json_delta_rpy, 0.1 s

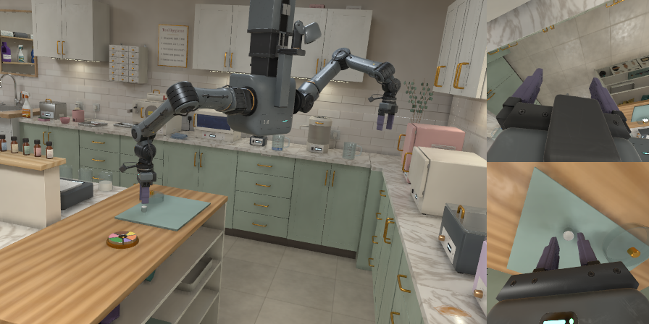R -110 -578 946, 0 0 -100, -93 36 0, 37. L 400 473 1279, 0 0 -100, 0 -100 0, 94. Base. Camera 1268 -1430 1506, -67 70 -23, 71 70 8

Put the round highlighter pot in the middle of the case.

{"right": {"position": {"x": -0.3, "y": 0.5, "z": -0.7}}}
